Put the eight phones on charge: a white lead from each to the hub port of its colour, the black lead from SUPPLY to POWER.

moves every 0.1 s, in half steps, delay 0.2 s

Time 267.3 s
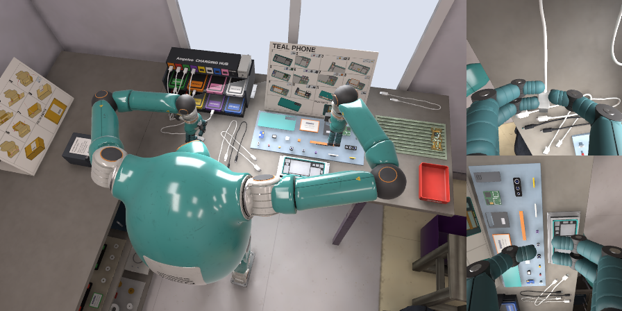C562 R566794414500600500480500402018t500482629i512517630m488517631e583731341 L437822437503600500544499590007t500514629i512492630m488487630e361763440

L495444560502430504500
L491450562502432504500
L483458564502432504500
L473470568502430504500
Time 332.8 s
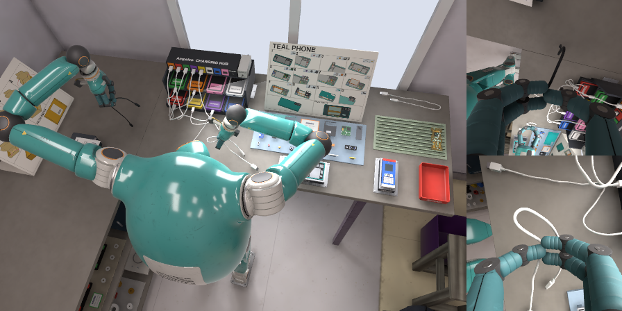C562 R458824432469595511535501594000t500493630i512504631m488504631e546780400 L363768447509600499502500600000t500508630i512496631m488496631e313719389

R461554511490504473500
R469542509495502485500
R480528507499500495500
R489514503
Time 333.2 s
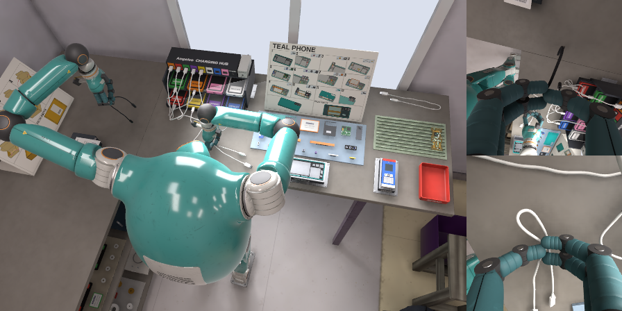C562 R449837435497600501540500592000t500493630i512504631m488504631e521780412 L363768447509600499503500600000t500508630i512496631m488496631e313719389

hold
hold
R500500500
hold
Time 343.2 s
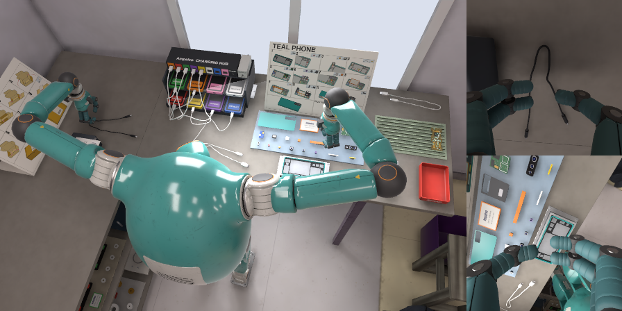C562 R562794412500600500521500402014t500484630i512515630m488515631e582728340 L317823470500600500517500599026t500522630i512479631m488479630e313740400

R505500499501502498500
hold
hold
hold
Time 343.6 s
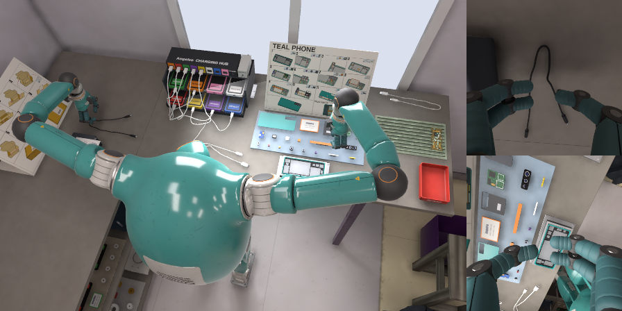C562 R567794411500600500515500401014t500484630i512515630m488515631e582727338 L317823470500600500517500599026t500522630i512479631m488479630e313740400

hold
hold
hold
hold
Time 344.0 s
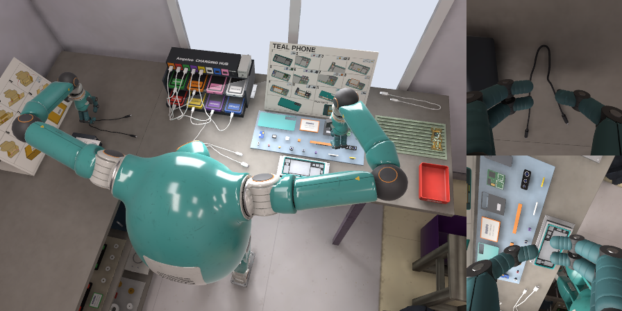C562 R567794411500600500515500401014t500484630i512515630m488515631e582727338 L317823470500600500517500599026t500522630i512479631m488479630e313740400

hold
L515494490t500495500i500504500m500504500
L535488481i500505500m500505500
L556480468500502500500i500505500
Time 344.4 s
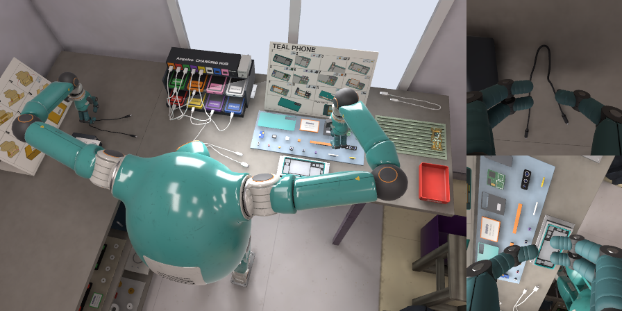C562 R567794411500600500515500401014t500484630i512515630m488515631e582727338 L317823470500600500517500599026t500522630i512479631m488479630e313740400

L574474458t500499499i500501499m500501499
L587468452499502497500t500499500i500501500m500501500
L593466450499504497500t500501500i500501500m500501500
L595468450t500499498i500503499m500503499
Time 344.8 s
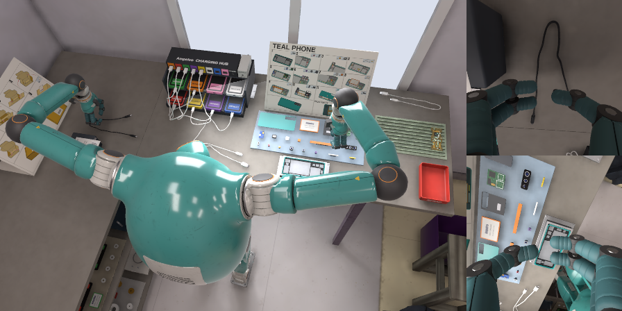C562 R567794411500600500515500401014t500484630i512515630m488515631e582727338 L328819463499600500518500598017t500517629i512483630m488483630e312734396

L597470451498504499500t500500499i500501500m500501500
L598478456498504499500t500499500
L604484462499504497500m500499501
L608492467499506497500t500500501
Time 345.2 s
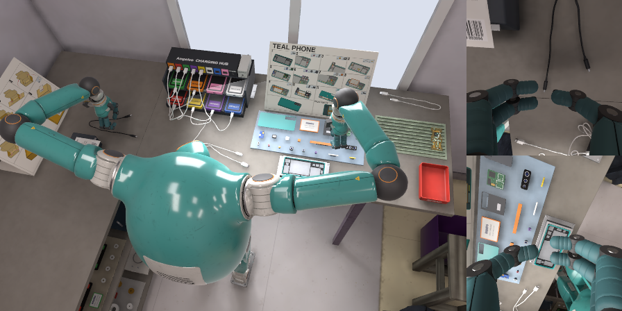C562 R567794411500600500515500401014t500484630i512515630m488515631e582727339 L349812452500600500521500598015t500517628i512485630m488485630e312729393

L610498472e518542555
L609502477498504499500e527548568
L609500477498506499500
L609502474500506500500
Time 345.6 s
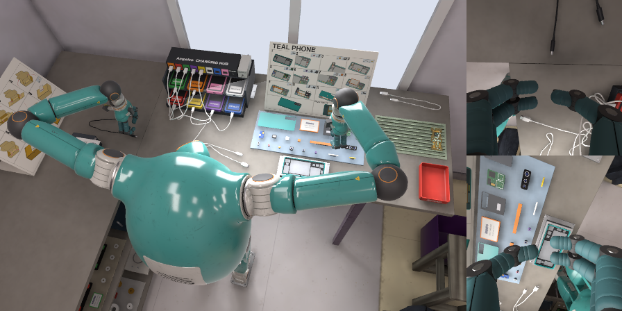C562 R567794411500600500515500401014t500484630i512515630m488515631e582727339 L372810444501600500524500597015t500517629i512485630m488484631e314735401

L609502474500504500500
L610500475498504499500
L610500475499506497500
L610502475501506498500
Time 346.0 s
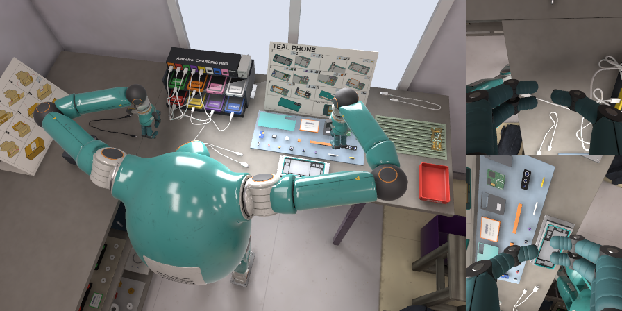C562 R567794411501600500515500401014t500484630i512515630m488515631e582727339 L397810439501600500528500596015t500517629i512485630m488484631e325747418

L609502474500504500500
L609502474500504500500e611526559
L610502475498504499500
L609506477499504497500
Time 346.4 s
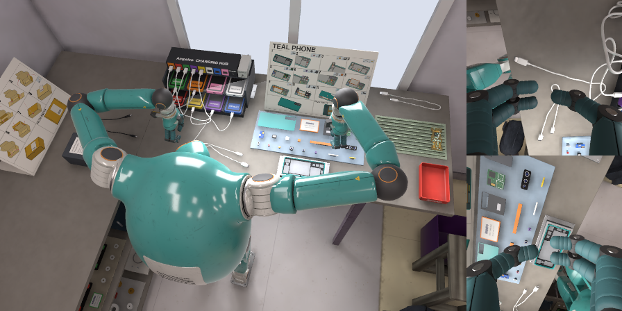C562 R567794411501600500515500401014t500484630i512515630m488515631e582727339 L421811433501600500531500595015t500517629i512485630m488484631e346757434

L610514480501506498500
L607528485
L602538489501504498500
L600546492499504497500
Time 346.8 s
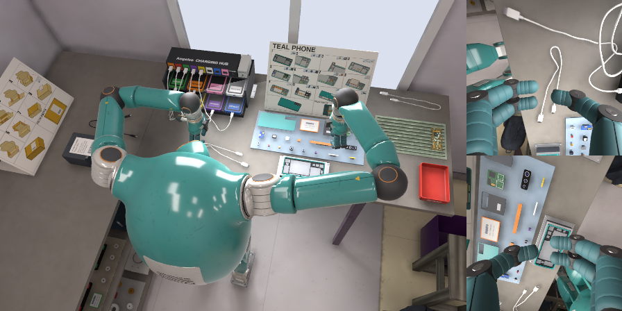C562 R567794411501600500515500401014t500484630i512515630m488515631e582727339 L445812428501600499535500594015t500517629i512485630m488484631e372762443

L592552494
L574554497501502498500
L557552499
L532544498501502498500
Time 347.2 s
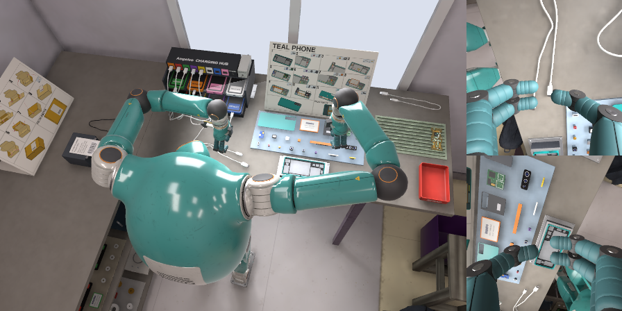C562 R567794411501600500515500401014t500484630i512515630m488515631e582727339 L467822426502600499537501593015t500517629i512485630m488484631e393768442

L512534500
L502518501
L500506500
hold
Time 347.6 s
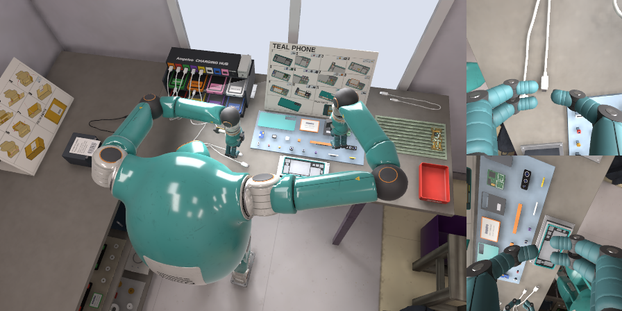C562 R567794411500600500515500401014t500484630i512515630m488515631e582727339 L475832426502600499538500592015t500517629i512485630m488484631e401773440

hold
L497520501
L496540502
L497544501
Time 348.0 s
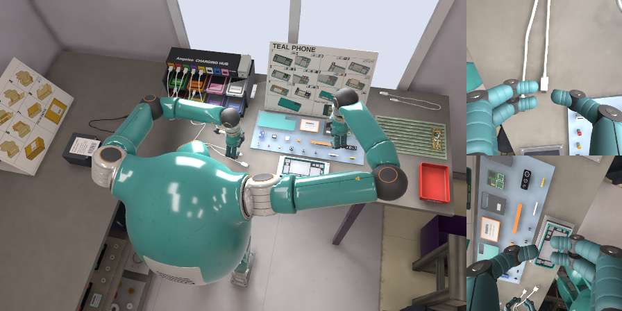C562 R567794411500600500515500401014t500484630i512515630m488515631e582727338 L475833426502600500538500592015t500517629i512485630m488484631e401773439

L499536502500502500500
L500522500
hold
hold
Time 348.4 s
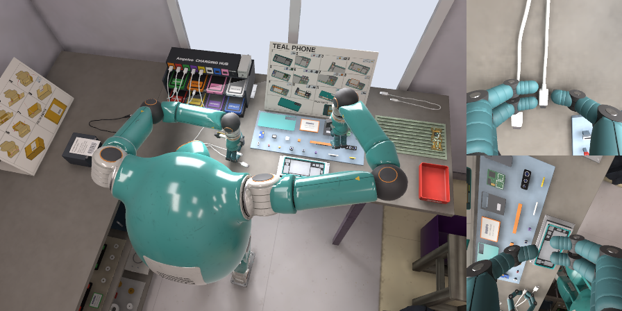C562 R567794411500600500515500401014t500484630i512515630m488515631e582727339 L475842426502600499539500592015t500517629i512485630m488484631e400777438

Lt500499500m500501500
L499502502t500495500i500504500m500505500
L497504501
Lm500505500
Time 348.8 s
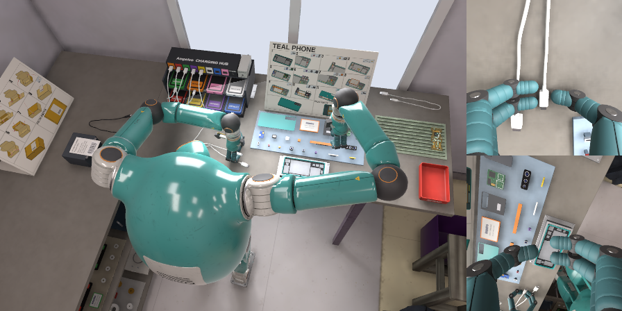C562 R567794411500600500515500401014t500484630i512515630m488515631e582727338 L475842426502600499539500592015t500517629i512485630m488485631e400778438

Lt500502501i500504501m500500501
Li500504501m500499500
Li500504500
Lt500501500i500505500
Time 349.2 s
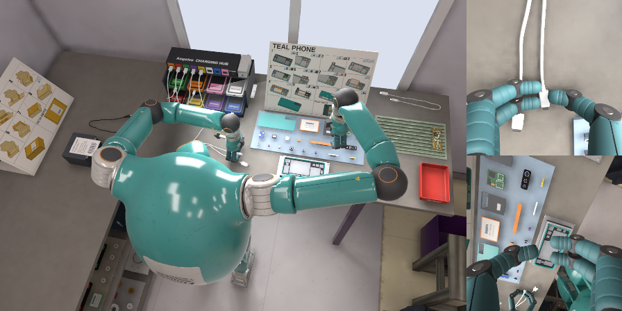C562 R567794411500600500515500401014t500484630i512515630m488515631e582727338 L474842426502600499539500592008t500514629i512489630m488488631e400778438

Lt500496498i500502499m500504498
Lt500491496i500505497m500508497
L501502503t500487493i500508495m500511495
L500490500
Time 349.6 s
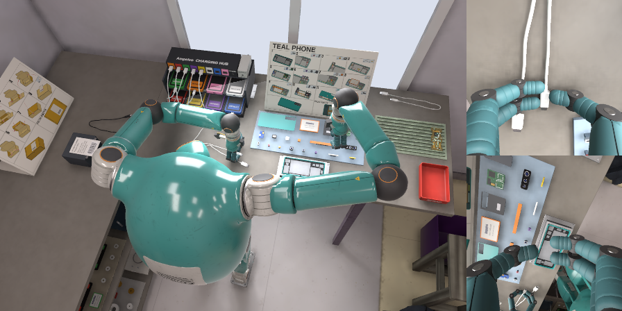C562 R567794411500600500515500401014t500484630i512515630m488515631e582727339 L474842426502600499539500592006t500514629i512492630m488488630e400778438

L500480500m500511495
L500474500t500488493
L500476500
Li500509495
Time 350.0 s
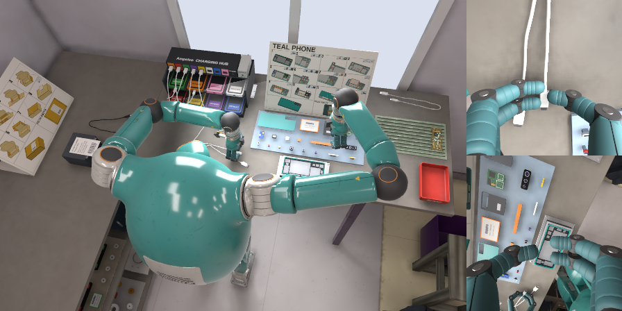C562 R567794411500600500515500401014t500484630i512515630m488515631e582727339 L474839426502600499539500592004t500512629i512492630m488489630e400777438

hold
L500500500
hold
L501498503500498500500
L504488512500490500500
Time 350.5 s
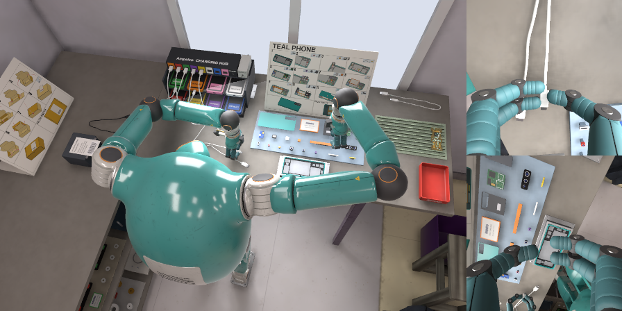C562 R567794411500600500515500401014t500484630i512515630m488515631e582727338 L474837426502600499539500592004t500512629i512492630m488489631e400775439

L508478526500478500500
L511466539500462500500
L511458548500446500500
L503456553500436500500
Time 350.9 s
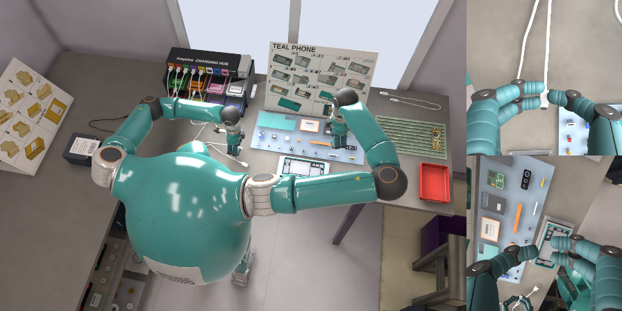C562 R567794411500600500515500401014t500484630i512515630m488515631e582727338 L476834430502600500528500596004t500512629i512492630m488489631e400774439

L493460554501430503500
L479464550501428503500
L470472547500430500500
L465480547500430500500
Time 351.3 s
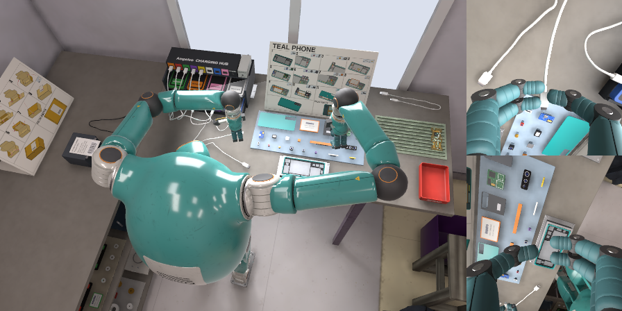C562 R567794411500600500515500401014t500484630i512515630m488515631e582727338 L475824442501600501479500598004t500512629i512492630m488489631e401770440

L467486548502428501500
L476490556501428503500
L486496562499430502500
L497502571502430501500
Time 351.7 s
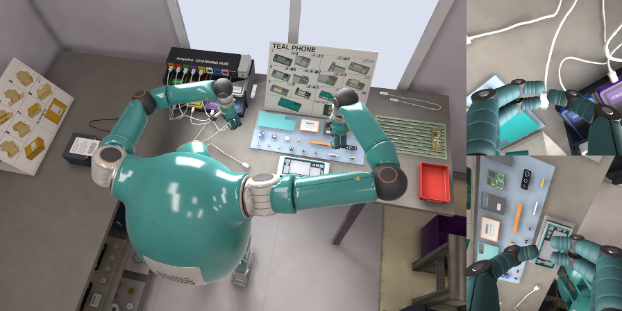C562 R567794411500600500515500401014t500484630i512515630m488515631e582727338 L468820452501600502431499573004t500512629i512492630m488489631e395769442

L507508574502434501500
L512508573502452501500
L515508565502470501500
L511506551500486500500
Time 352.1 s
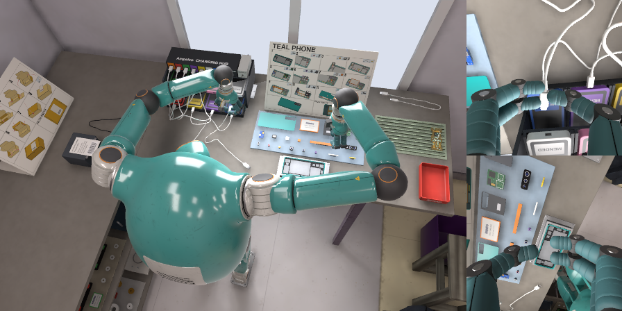C562 R567794411500600500515500401014t500484630i512515630m488515631e582727338 L468820468499600501405499530004t500512629i512492630m488489631e398768442

L507504535500496500500
L503502518
hold
hold
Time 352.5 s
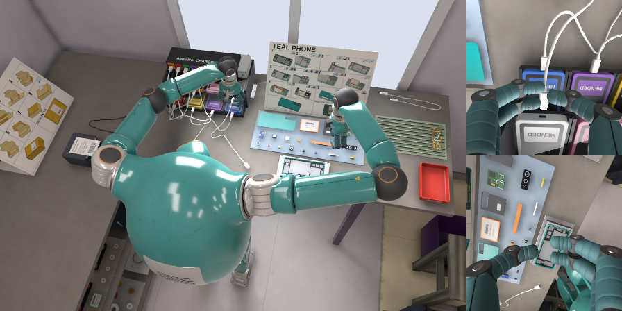C562 R567794411500600500515500401014t500484630i512515630m488515631e582727338 L470821478499600501402499520004t500512629i512492630m488489631e406765441

hold
L503500507501502503500
L506498513500504507500t500487492i500510495m500512494
L506498513
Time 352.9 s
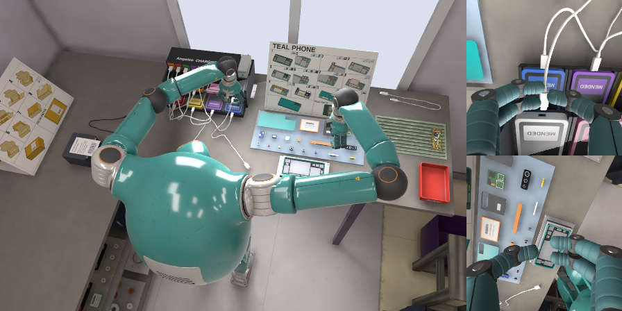C562 R567794411500600500515500401014t500484630i512515630m488515631e582727338 L470822478499600501402498521004t500512629i512492630m488489631e406765441

L503500511
L500500512
L499498513
L501498514
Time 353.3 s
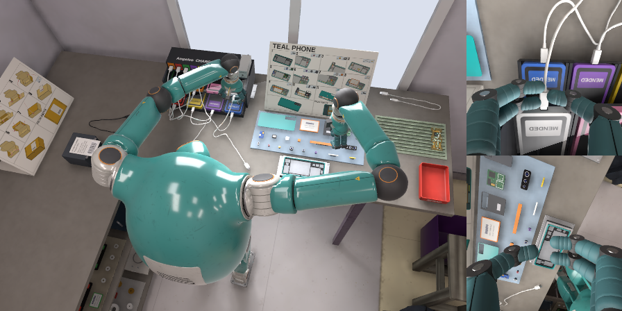C562 R567794411500600500515500401014t500484630i512515630m488515631e582727339 L471821481496600501403496522004t500512629i512492631m488489631e411763440

L501500514
L501500517
L501500517
hold
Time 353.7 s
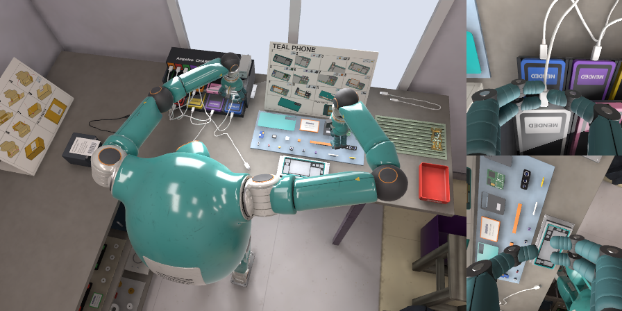C562 R567793411500600500515500401014t500484630i512515630m488515631e582727338 L471821482496600501403496523004t500512629i512492631m488489631e412762440

L500500516502498501500
hold
hold
L499500513i500511493m500513493
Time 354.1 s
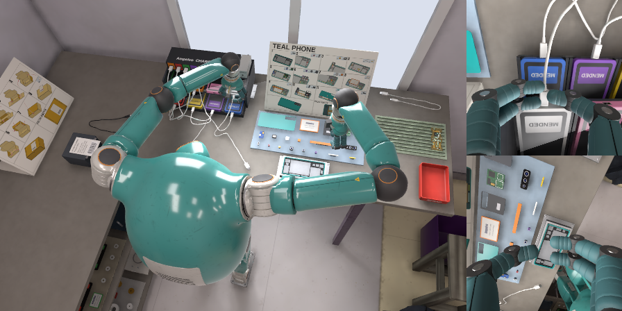C562 R567793411500600500515500401014t500484630i512515630m488515631e582727338 L472821483495600501403495523004t500512629i512492631m488489631e413762439

hold
L499500509t500489493i500509494m500511494
L501500503t500496497i500501497m500503497
L500500500t500505500i500493499m500496499
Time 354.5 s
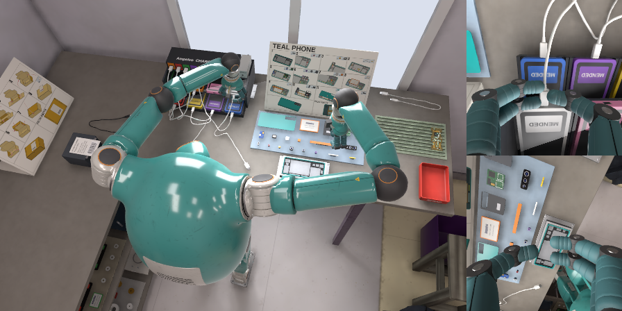C562 R567793411500600500515500401014t500484630i512515630m488515631e582727338 L472821483496600502403495523004t500512629i512492631m488489631e413762440

L501500498t500507501i500490499m500493499
L501488494t500508501i500490500m500493499
L503472488i500494501m500493500
L504458465498506499500t500502500m500497501
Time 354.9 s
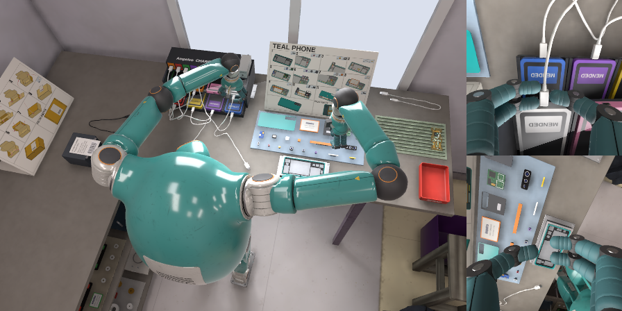C562 R567794411500600500515500401014t500484630i512515630m488515631e582727339 L472821482495600502403495523014t500516630i512486630m488485630e412762440

L505454433498518499500m500500501
L505464414500538500500m500501500
L508480409500558500500t500499500
L510496413498572499500
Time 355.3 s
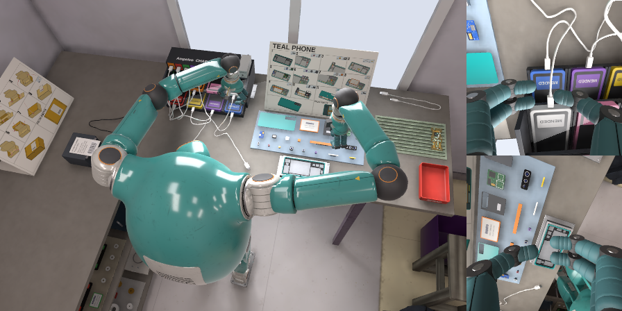C562 R567794411500600500515500401014t500484630i512515630m488515631e582727338 L473812472496600502405496532021t500520630i512482631m488481631e407761442

L514506422498576499500
L513512431498576499500
L513518435497576498500
L514522438497574498500
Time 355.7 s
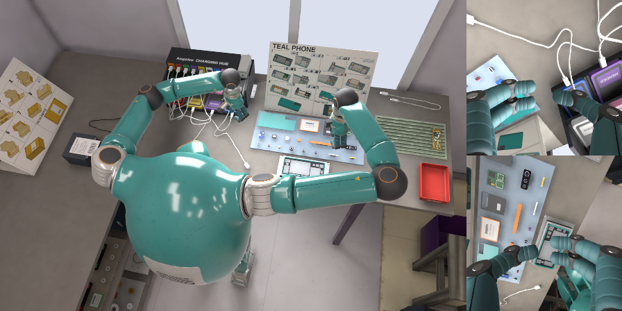C562 R567794411500600500515500401014t500484630i512515630m488515631e582727339 L475812454498600504436496576020t500519630i512482631m488482630e403763442

L514522441499574497500
L514520441499576497500
L513520443498576499500
L514522441498576499500e513514494
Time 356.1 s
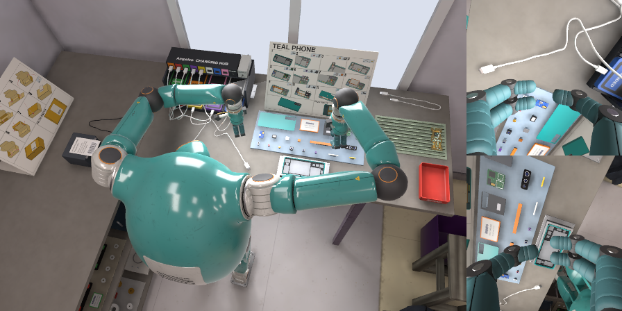C562 R567794411500600500515500401014t500484630i512515630m488515631e582727339 L478816440502600504487497599020t500519630i512482631m488482630e403765442

L515522439497576498500e517516491
L515524437497574501500
L516526435497574501500
L516532435498568499500
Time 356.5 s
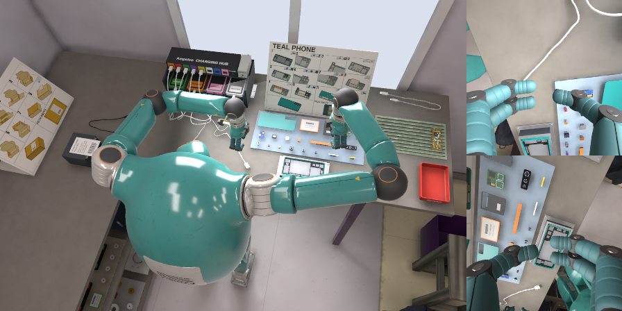C562 R567794411500600500515500401014t500484630i512515630m488515631e582727339 L481821427503600500544498590020t500519630i512482631m488482630e406767440

L513536443498558499500
L510538460498544499500
L505536480500528500500
L501526494500516500500
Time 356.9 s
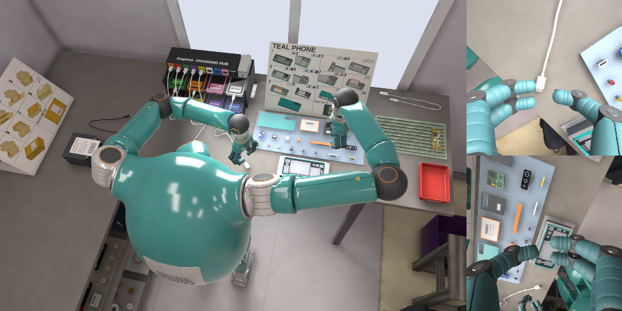C562 R567794411500600500515500401014t500484630i512515630m488515631e582727339 L484829414503600498581499559020t500519630i512482631m488482630e411770438

hold
hold
hold
hold
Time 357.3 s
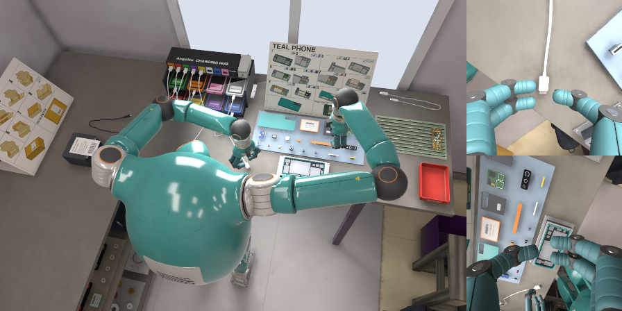C562 R567794411500600500515500401014t500484630i512515630m488515631e582727339 L485833412502600497586499550020t500519630i512482631m488482630e413772437

L498518503499502502500
L494536506499504502500
L495542504498504499500
L498536503498504499500
L500520500
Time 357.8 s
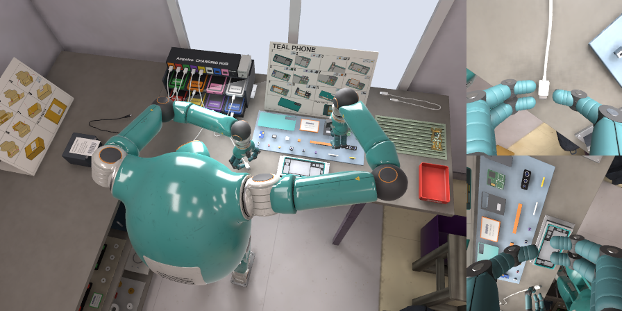C562 R567794411500600500515500401014t500484630i512515630m488515631e582727338 L484837413502600497587500549020t500519630i512482631m488482630e412773436

hold
L500502500
hold
hold
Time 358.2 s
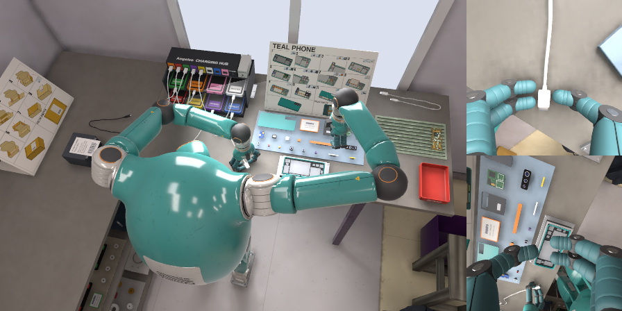C562 R567794411500600500515500401014t500484630i512515630m488515631e582727338 L484842413502600496588500547020t500519630i512482630m488482630e412776435

hold
L499502502t500495500i500505500m500505500
L499504502
hold
Lt500499500i500504501
Lt500502500i500504501m500499500
Li500504501
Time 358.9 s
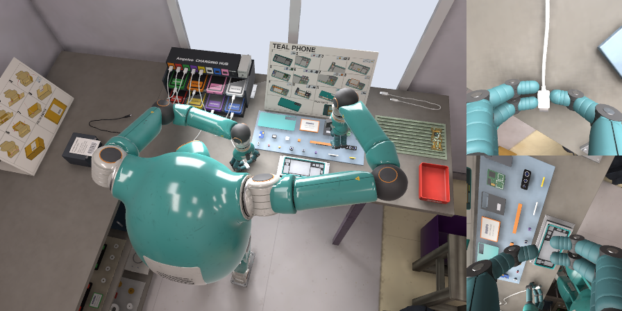C562 R567794411500600500515500401014t500484630i512515630m488515631e582727338 L484842413502600496588500548012t500515629i512486630m488485631e412776435

Li500504501
Li500504501
Li500504501
L500500500t500499500i500499500
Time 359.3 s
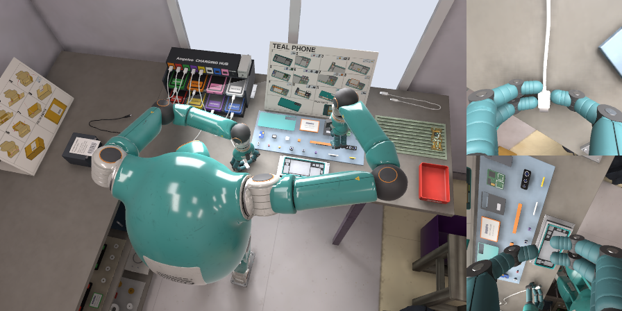C562 R567794411500600500515500401014t500484630i512515630m488515631e582727339 L484842413502600496588500548012t500516629i512491630m488485631e412776435

L500492500t500494498i500502499m500504498
L500480500t500489495i500506496m500508496
L500474500t500487492i500510494m500511494
L500476500t500488493m500511495
